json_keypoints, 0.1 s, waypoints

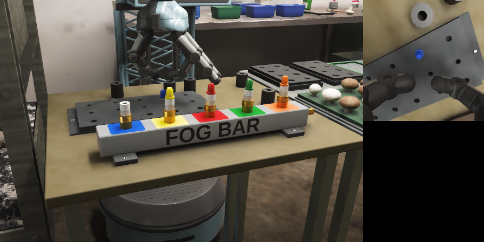R 618 -125 71, 1 0 -100, 45 90 1, 20, tips 0 -23 158, 30 120 161, 0 21 160, -30 125 157. Camera 1384 -299 293, -89 25 -39, 27 96 0
{"arm": {"points": [616.3, -125.3, 191.1, 609.0, -142.9, 70.9, 627.0, -106.7, 71.3], "thumb": [0.0, -23.2, 158.0], "index": [30.3, 120.0, 161.2], "middle": [0.0, 20.5, 160.2], "ring": [-30.3, 124.7, 157.0]}}

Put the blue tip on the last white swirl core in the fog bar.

{"arm": {"points": [591.4, -121.1, 176.6, 583.4, -138.5, 56.4, 601.1, -103.1, 56.7], "thumb": [0.0, -23.8, 158.0], "index": [30.3, 125.0, 157.2], "middle": [0.0, 20.1, 160.1], "ring": [-30.3, 125.1, 157.2]}}
